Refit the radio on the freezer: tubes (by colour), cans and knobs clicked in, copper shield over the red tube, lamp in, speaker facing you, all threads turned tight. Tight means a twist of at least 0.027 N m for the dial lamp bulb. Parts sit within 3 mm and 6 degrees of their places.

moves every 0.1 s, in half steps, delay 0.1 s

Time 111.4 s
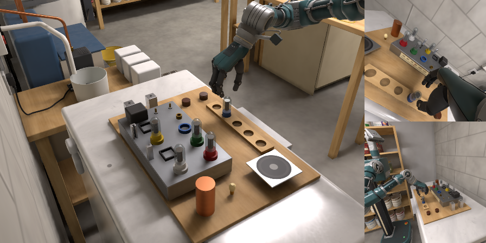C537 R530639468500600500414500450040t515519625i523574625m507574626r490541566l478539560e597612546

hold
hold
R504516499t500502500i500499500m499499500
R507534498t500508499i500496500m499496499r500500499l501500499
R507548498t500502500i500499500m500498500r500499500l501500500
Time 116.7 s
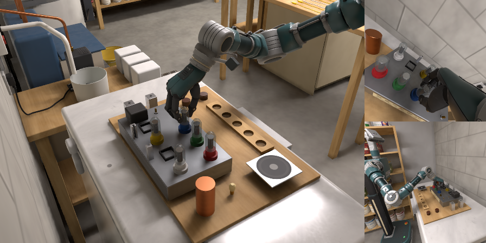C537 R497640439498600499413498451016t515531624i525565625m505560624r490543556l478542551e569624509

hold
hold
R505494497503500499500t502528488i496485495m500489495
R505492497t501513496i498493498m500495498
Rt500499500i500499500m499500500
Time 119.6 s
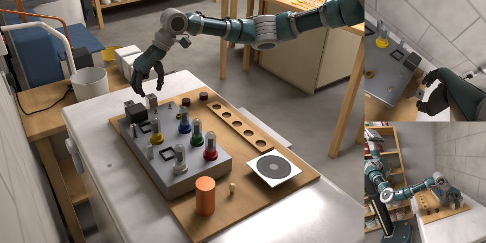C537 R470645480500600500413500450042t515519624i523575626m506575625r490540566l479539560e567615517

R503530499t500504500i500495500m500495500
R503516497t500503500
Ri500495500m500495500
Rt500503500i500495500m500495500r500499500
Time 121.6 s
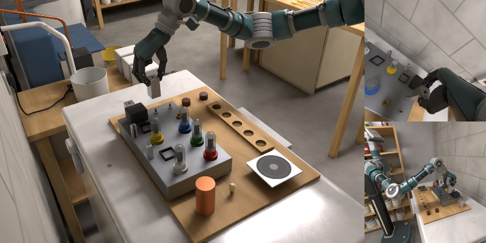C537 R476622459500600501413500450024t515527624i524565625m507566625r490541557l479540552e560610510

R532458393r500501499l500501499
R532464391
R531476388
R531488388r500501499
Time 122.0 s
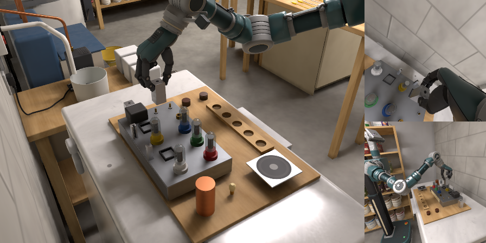C537 R481614438500600500413500450024t515527624i524565625m507566625r490542556l478542551e555608498

R530512392e492504442
R529542402
R523568423
R515584448
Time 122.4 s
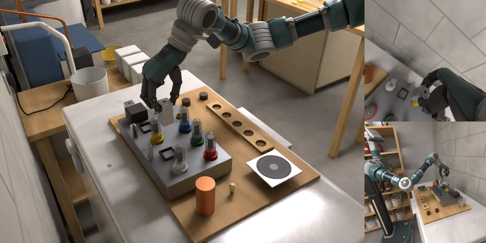C537 R486619417500600500413500450024t515527624i524565625m507566625r490542556l478542551e553609486

R509578473
R506560489
R503534497
R503514499
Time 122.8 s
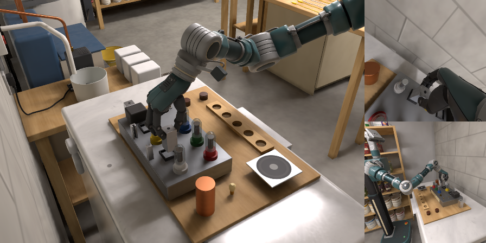C537 R488632412500600500413500450024t515527624i524565625m507566625r490542556l478542551e556616483

hold
hold
Rt505532487i497483494m498483493
R500502500502502501500
R496504501
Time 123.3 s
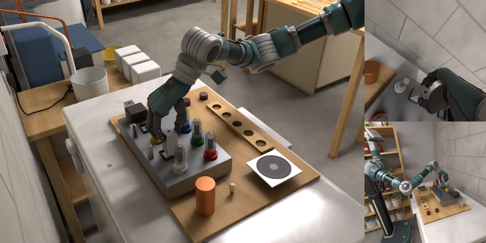C537 R488634412500600500413500450024t516527624i524566625m507566625r490542556l478542551e557617484

R494506500504502501500
R496506499
R501508498502502501500
R503508499
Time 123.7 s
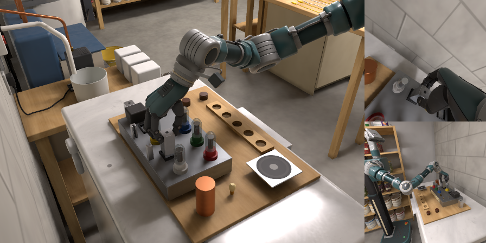C537 R486635412500600502413501452024t517527624i523566625m506565625r490542556l478542551e557617483

R503508499
R503506499
R504508499t502533487m500485494
R503508499
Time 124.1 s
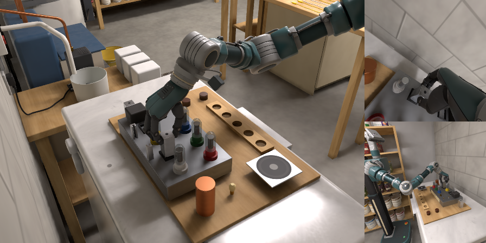C537 R486637412500600502412501452024t517527624i523566625m506565625r490542556l478542551e557618483

hold
R503498499
hold
hold
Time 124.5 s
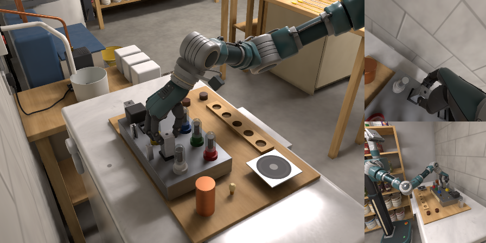C537 R486637412500600502412501452024t517527624i523566625m506565625r490542556l478542551e557618483

hold
hold
Rt501533487
R505496497
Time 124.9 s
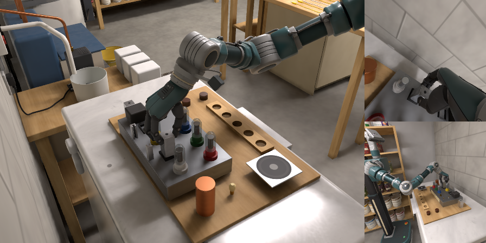C537 R486637412500600502412501452024t517527624i523566625m506565625r490542556l478542551e557618483

R509488497
R509486497
R507488498
hold
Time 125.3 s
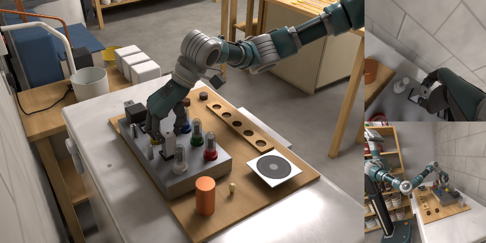C537 R487635412500600502412501452024t516527624i523566625m507566625r490542556l478542551e557617483

hold
hold
R501500498500498500500
R498500499502494501500
R496504499502492501500
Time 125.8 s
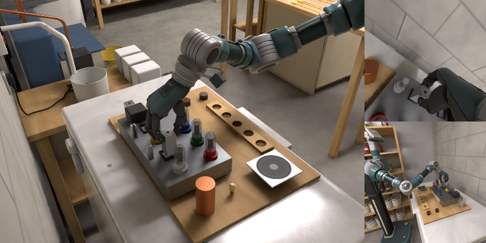C537 R487635412500600502413501451024t516527624i523566625m507566625r490542556l478542551e557617483

R498506499
R501508498
R504508499
R504508499
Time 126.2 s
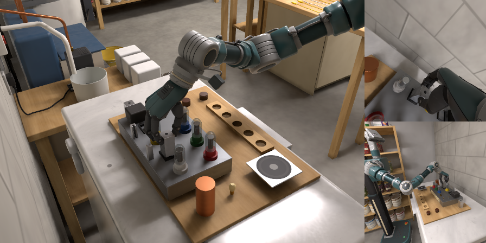C537 R486636412500600503414501449024t516527624i523566625m507566625r490542556l478542551e556617483

R503506499
R503504499
R503502499
hold
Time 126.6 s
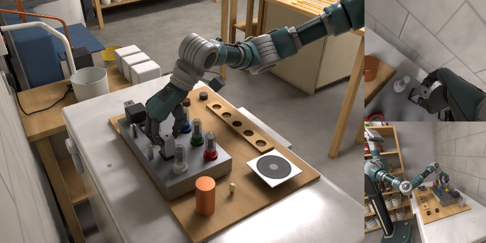C537 R486638412500600503414501449024t516527624i523566625m507566625r490542556l478542551e557618483

hold
R503500499t504544478i497476491m499478489
R503504499t505547475i497475490m498476488
R504508499t505547474i497474489m498476487
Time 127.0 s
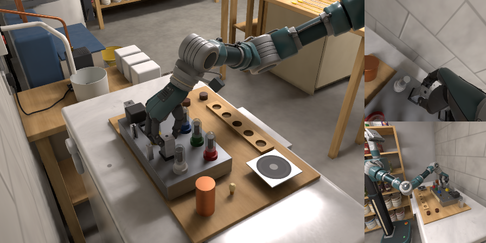C537 R486638412500600503414501449023t515527624i523565625m509565625r490542556l478542551e557618483

R504512499t506548474
R504518499i497475490m497475487
R504522501m505477489
R506526502i494475489
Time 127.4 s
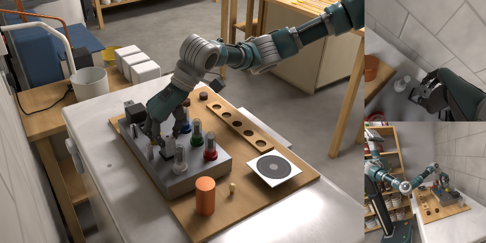C537 R486638412499600502414500449022t517527624i528565625m501564624r490542556l478542551e557618483

R507530498t502547474
R507534498t504547474m505478489
R506538500
R509540499
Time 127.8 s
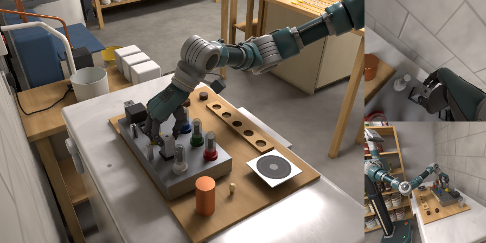C537 R486639413498600502414499449022t517529623i519567625m500565625r490542556l478542551e558619483

R509546499
R509550499
R509554499
R499502497500500500500
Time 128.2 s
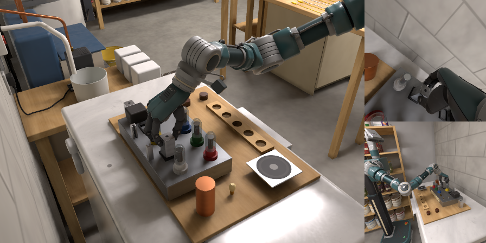C537 R486639413497600501414498449022t518529623i519567625m501565624r490542556l478542551e558619484

hold
R499502496
hold
hold
hold
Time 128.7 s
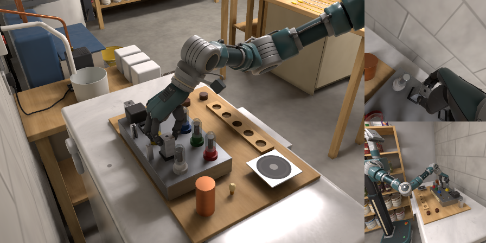C537 R486639413497600502414498449022t518528624i519566625m502564624r490542556l478542551e558619484

R502500494t501533486i502482494m503484493
Rt500508498i501496499m501496499
R504498495t500499500i499501500m500501500
R504498495t499499500i498502500m499502500
Ri499502500m499502500
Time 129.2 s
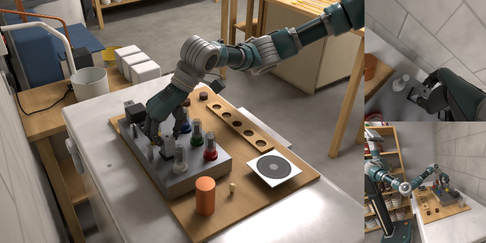C537 R486639413497600502414498449026t519525624i519567625m501565625r490542556l478542551e558619484

R503492497t500500499i499503500m500502500
R502470501t500494499i500507500m501507500r500499502l500499501
R499446508t499491500i502509500m503510500r500497503l501497503
R484436535501502498500t498493500i504506500m503507500r500498506l500498505
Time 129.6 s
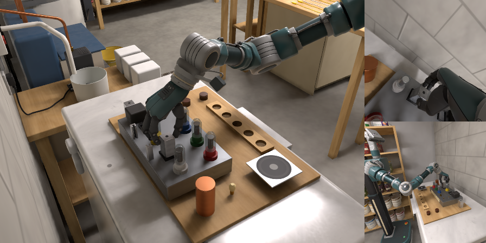C537 R486636412497600501414498449036t518521623i519572625m502571625r490542557l478541551e557619484

R468444565t498498500i504502500m503504500
R451466589499502497500t498501500m502501500r500500503l500500502
R448490599m502501500r500500502l501500502
R447506602r500500502
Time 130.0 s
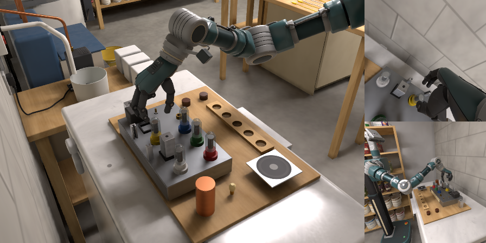C537 R478627426499600501413499450045t515517624i523576625m505576625r490540562l478539556e555613488

R447514601500500500500r500500502l500500502
R447520601r500500502l500500502
R448524599r500500502
R449528597500502500500l500500502
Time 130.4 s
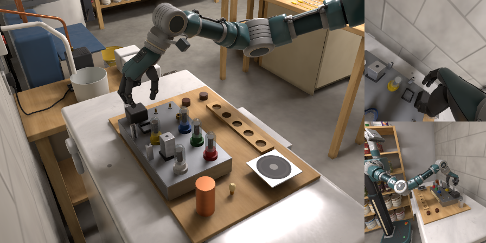C537 R467630447499600500414499450044t515517624i523576625m506577625r490540565l479539558e555610496

R449534595501502498500
R454540586
R462542576
R477542551500500500500
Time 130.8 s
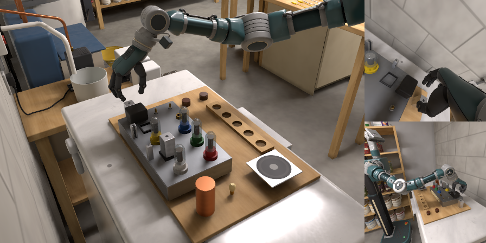C537 R457637465501600500413501450044t515517624i523576625m506577625r490540566l478539560e555607499

R489534528
R497520508
hold
hold
